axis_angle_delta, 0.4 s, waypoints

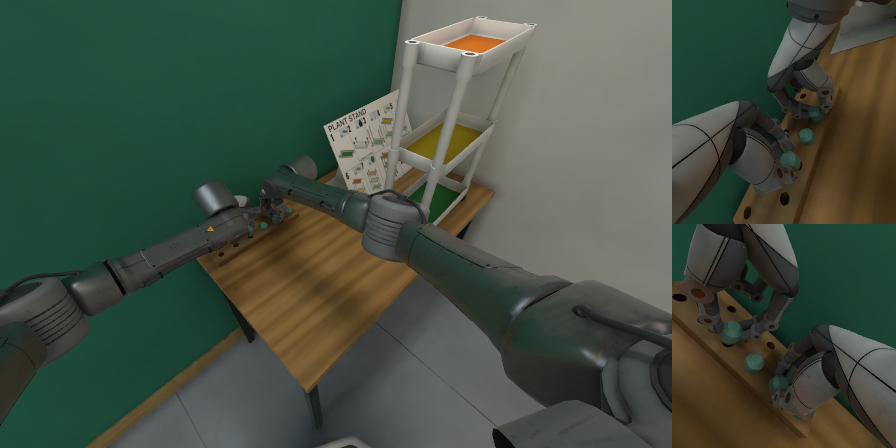R 828 -6 37, 0 0 -100, 75 66 0, 19, tips 16 33 134, 25 68 135, 6 67 135, -11 43 67. L 775 80 58, 1 1 -100, -99 17 -1, 19, tips 16 -33 134, 26 -68 135, 7 -68 135, -11 -44 64. Base. Head -15 45. Camera 136 -21 674, 68 -18 -71, -26 -97 0

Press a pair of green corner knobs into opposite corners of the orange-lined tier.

right position: -0.9 -1.3 6.3; rotation: -0.08 -0.05 -1.00 1.1; gripper: 0.4; thumb: 0.2 2.6 -0.9; index: -0.2 -1.3 -0.4; middle: 0.0 -1.1 -0.5; ring: 0.0 0.1 -0.5
left position: -3.2 -0.9 6.6; rotation: -0.17 0.91 -0.38 0.1; gripper: 0.3; thumb: 0.2 -2.4 -0.9; index: -0.3 1.3 -0.4; middle: -0.1 1.2 -0.5; ring: 0.0 -0.1 -0.3
base: 0.0 0.0 0.0
